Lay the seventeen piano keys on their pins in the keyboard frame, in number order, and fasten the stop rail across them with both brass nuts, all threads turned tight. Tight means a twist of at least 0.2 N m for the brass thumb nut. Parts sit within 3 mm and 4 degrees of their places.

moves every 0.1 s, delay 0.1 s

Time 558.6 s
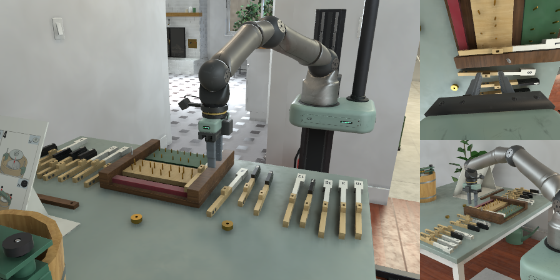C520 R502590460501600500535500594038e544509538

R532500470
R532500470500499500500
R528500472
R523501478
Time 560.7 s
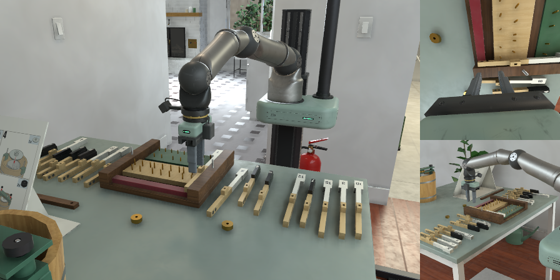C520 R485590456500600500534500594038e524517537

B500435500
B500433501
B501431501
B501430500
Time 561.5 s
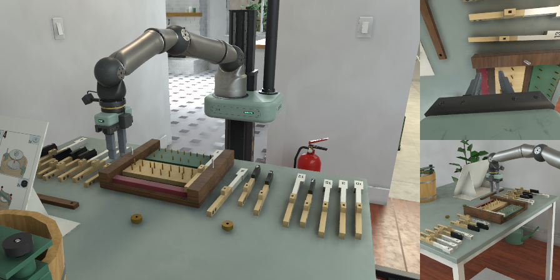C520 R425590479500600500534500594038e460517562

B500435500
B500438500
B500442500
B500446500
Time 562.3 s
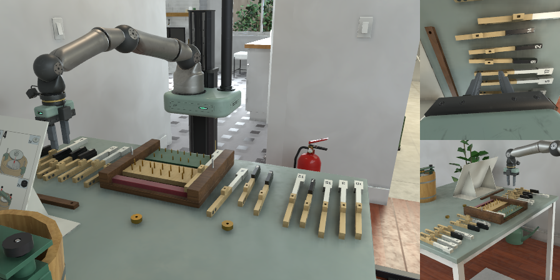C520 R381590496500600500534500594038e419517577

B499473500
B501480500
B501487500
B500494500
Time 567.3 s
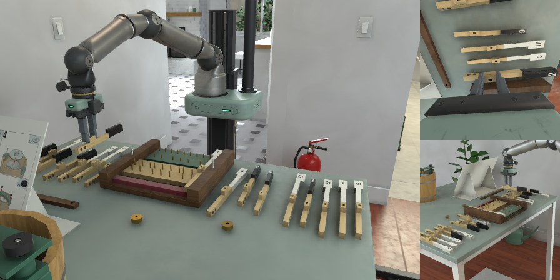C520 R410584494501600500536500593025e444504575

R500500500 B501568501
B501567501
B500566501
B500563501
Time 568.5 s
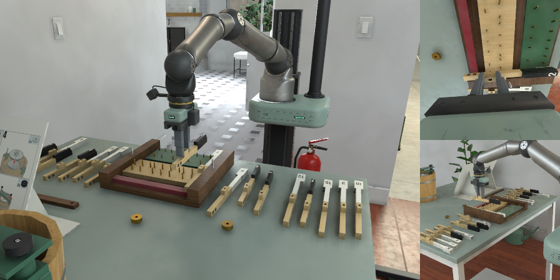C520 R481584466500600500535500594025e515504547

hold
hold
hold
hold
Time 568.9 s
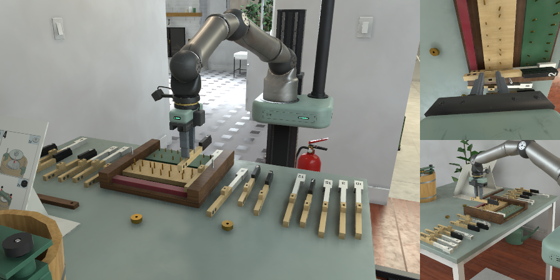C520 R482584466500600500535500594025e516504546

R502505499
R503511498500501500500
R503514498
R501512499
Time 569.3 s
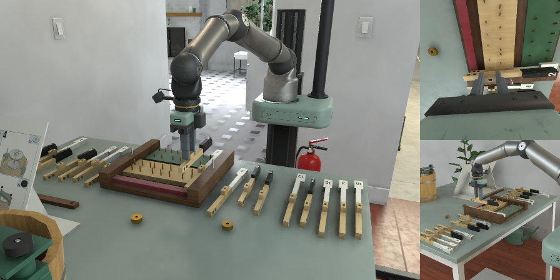C520 R483587465500600500536500593025e516505546

R500507500
hold
hold
hold
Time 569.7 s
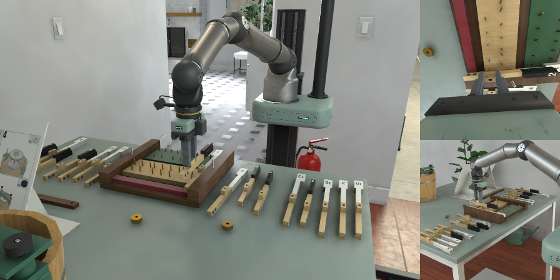C520 R483590465500600500536500593025e516506545

R500500500
R500502500500501500500
R499504500
R499505500
R500506500
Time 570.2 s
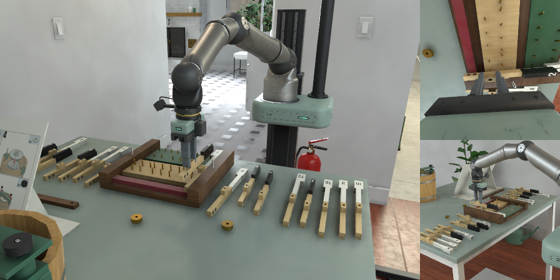C520 R483591465500600500537500593025e516507545

R500506500
R500505500
R500505500
R500506500
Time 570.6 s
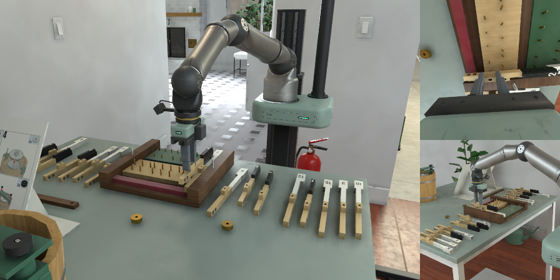C520 R483594465500600500537500593025e516508545

R500506500
R500505500
R501505500
R501505500
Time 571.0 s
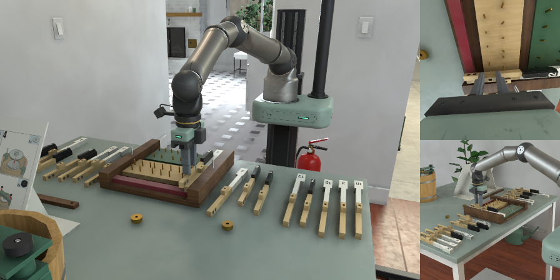C520 R483597465500600500537500593025e515509544

R500505500
R500505500
R500503500
R500501500
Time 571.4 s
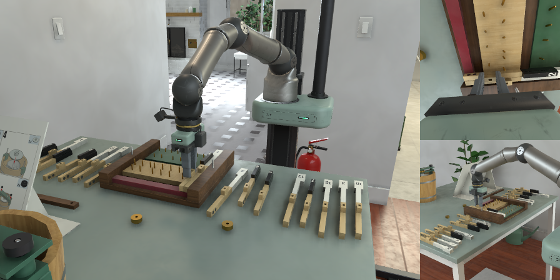C520 R483599465500600500537500593025e515510544

hold
hold
R500501500500500500513
hold
hold
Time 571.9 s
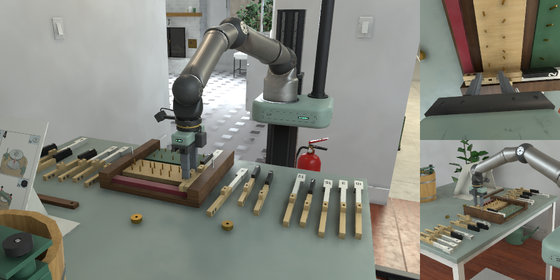C520 R483599465500600500537500593038e515510544

hold
R500496500
R500487500
R506481498
R519479494
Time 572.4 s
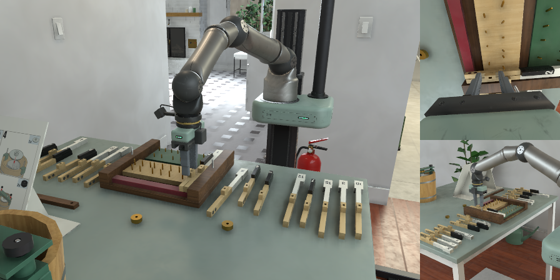C520 R483595465500600500537500593038e515509544

R533483489
R544491486
R548498484
R550500483
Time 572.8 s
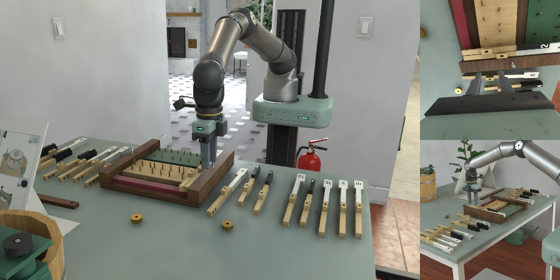C520 R499590460500600500537500593038e522503543

R550500484
R550500484
R550500484
R550500483
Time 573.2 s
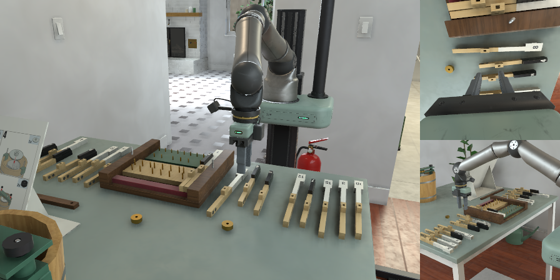C520 R522590452500600500537500593038e532501538

R550500483500499500500
R550500484
R550500484
R550501484
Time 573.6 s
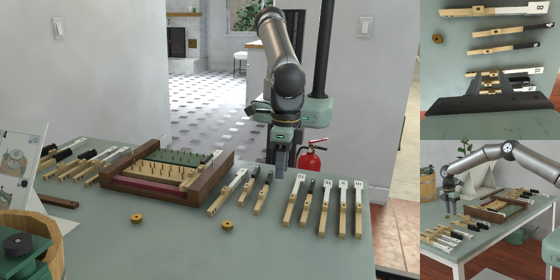C520 R544589445500600500536500593038e544503532

R549501483
R549502483
R547506485
R540514488
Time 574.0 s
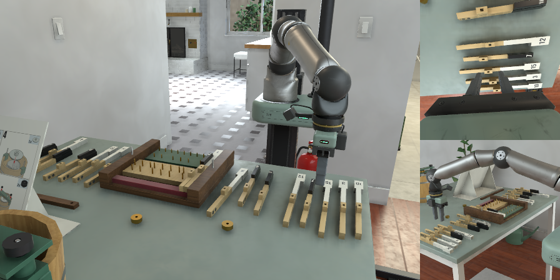C520 R567590437500600500536500593038e557509526

R528520490
R515521494
R506516498
hold
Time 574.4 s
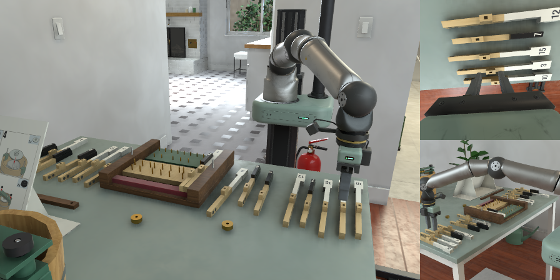C520 R577598434500600500536500593038e566519522

hold
hold
hold
R500509500
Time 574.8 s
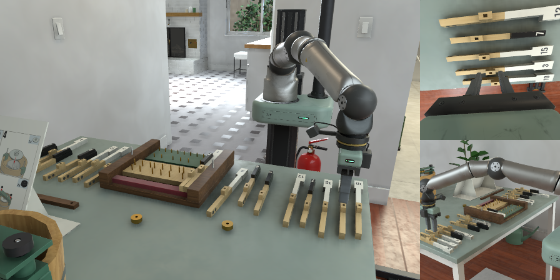C520 R577599434500600500536500593038e566520521

R500517501
R500518500
R500513500
R500508500
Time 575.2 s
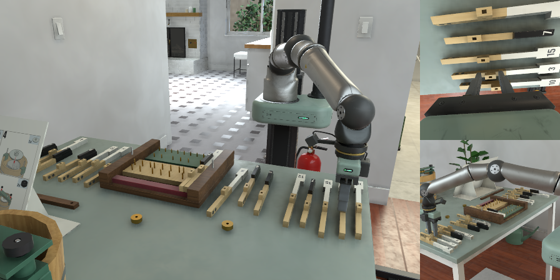C520 R577606434500600500536500593038e566522521

R500504500
hold
hold
R500500500500499500475
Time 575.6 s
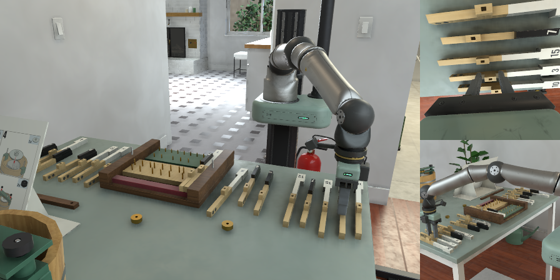C520 R577607434500600500536500593038e566524520

hold
hold
hold
R500499500
R500492500
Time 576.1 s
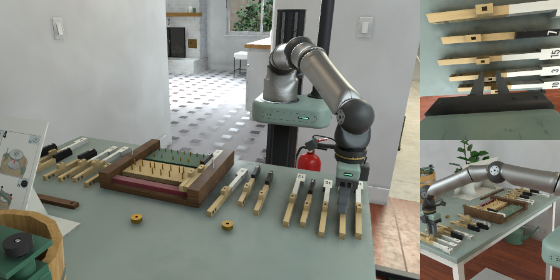C520 R577607434500600500535500594025e566524520

R499483500
R499473501
R497466502
R487462505
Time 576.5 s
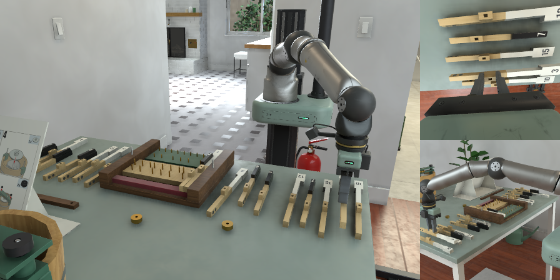C520 R577598434500600500535500594025e566520521

R477464510e480471511
R466474515
R459486518
R456495519
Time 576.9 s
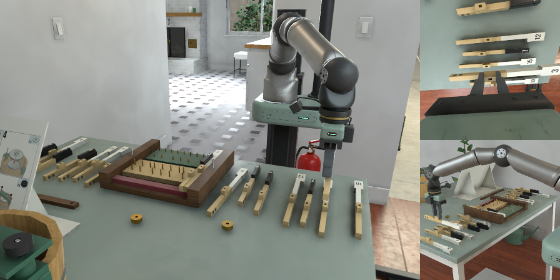C520 R565585439500600500535500594025e558507526

R455498519
R455500519
R455500519501501500500
R455500519
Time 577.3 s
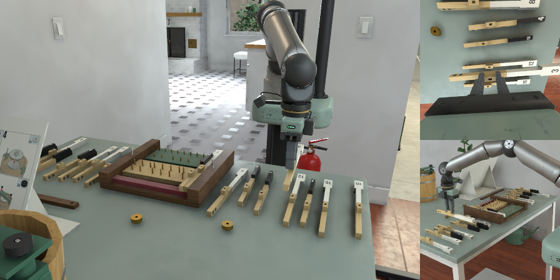C520 R545584448500600500535500593025e546498533

R454499519
R455500519
R455500519
R455500520
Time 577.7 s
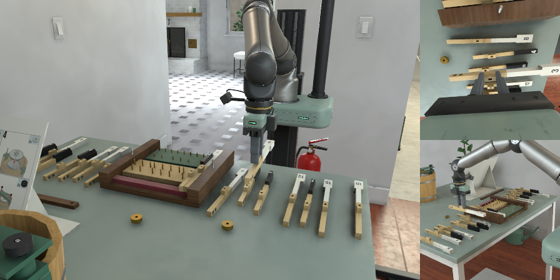C520 R525584456500600500536500593025e535494540

R455500519
R455500519
R455499519
R455500519
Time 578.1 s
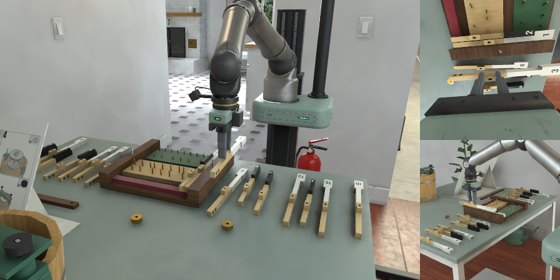C520 R504584465500600501536499593025e526493546

R456502519
R463506516
R471510512
R483513507
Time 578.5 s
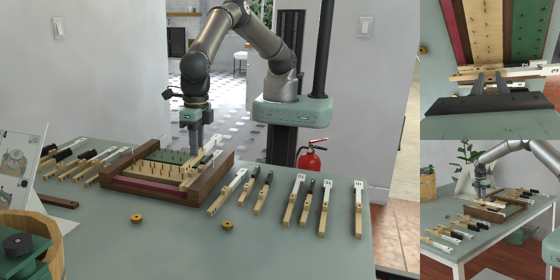C520 R485587473501600501536499593025e516496552

R493512503
R498507501
hold
hold
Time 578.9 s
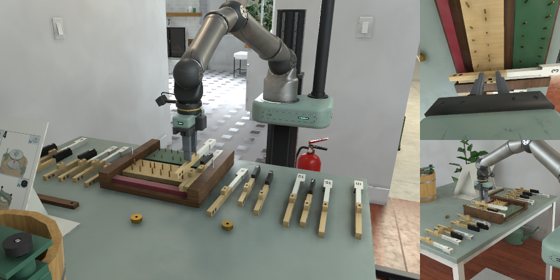C520 R483590474500600501536499593025e515498551

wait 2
R501502500499501500500
R501504500
R501505500
R500506500
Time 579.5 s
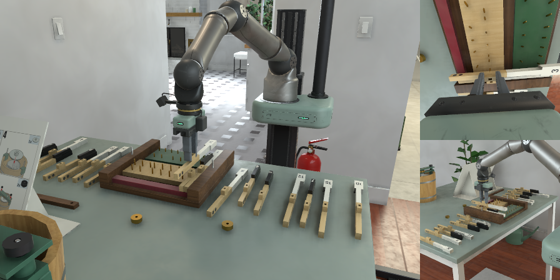C520 R483591474500600500537500593025e515497552

R500506500
R500505500
R501505500
R501506500
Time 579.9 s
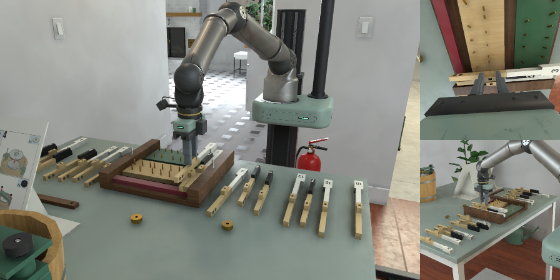C520 R483594474500600500537500593025e515499551

R500506500
R500505500
R500505500
R500506500
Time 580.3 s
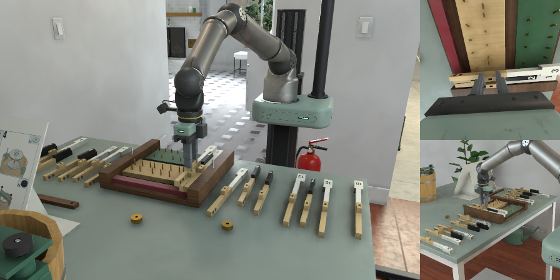C520 R484596474500600500537500593025e514500551

R500506499
R500505500
hold
R500501500
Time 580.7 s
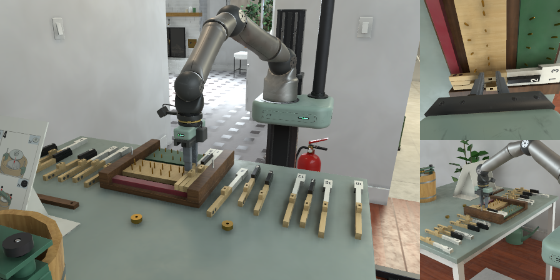C520 R484599474500600500537500593025e514501550

hold
hold
R500501500499500500513
hold
hold
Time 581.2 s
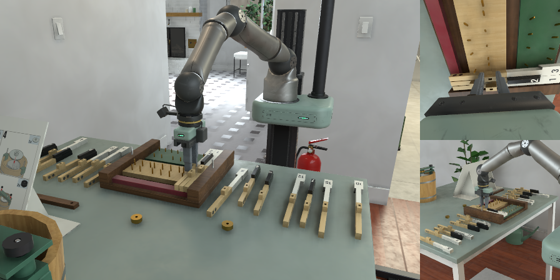C520 R484599474500600499537501593038e514501550

hold
R500499500
R500492500
R501484499
R511480495
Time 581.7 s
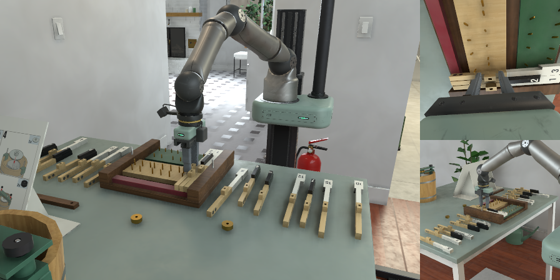C520 R484598474500600499537501593038e514500551

R524480491e510488499
R537486486501499500500e514491494
R545495483
R549500481
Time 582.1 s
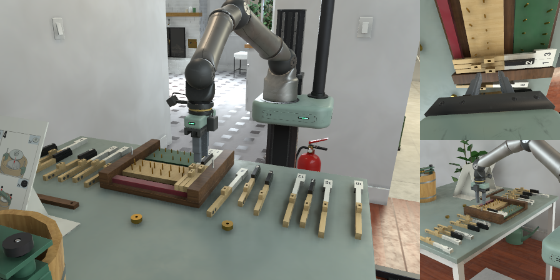C520 R493590470500600499536501593038e518495550

R549502482500499500500
R543509483
R535518486500499500500
R523521491
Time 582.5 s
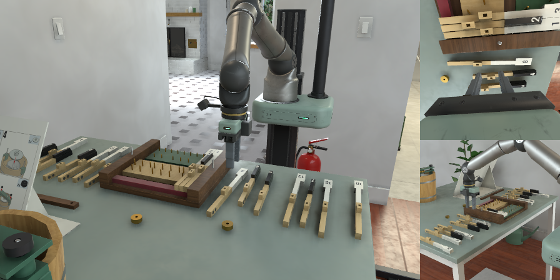C520 R515591462500600500535500594038e528495544

R511519496
R503512499
R500504500
R500501500
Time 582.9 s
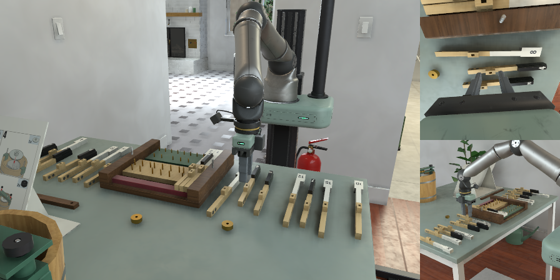C520 R521599460500600500535500594038e530499540

hold
hold
R500507500
R500515500
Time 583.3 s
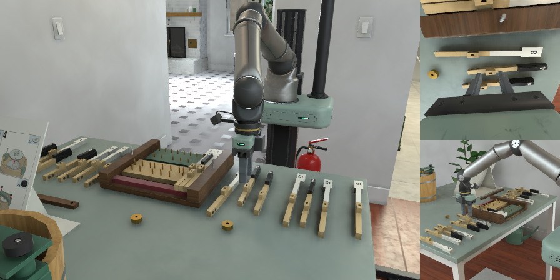C520 R521599460500600500535500594038e530499540

R500517500
R500514500
R500510500
R500505500
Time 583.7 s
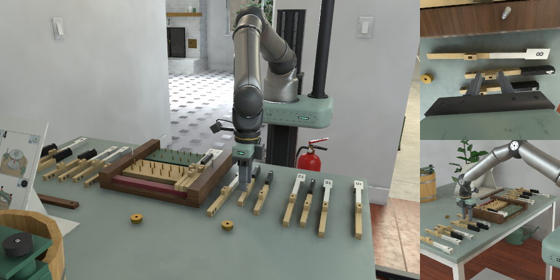C520 R521606460500600500535500594038e530502538

R500501500
hold
R500500500500500500475
hold
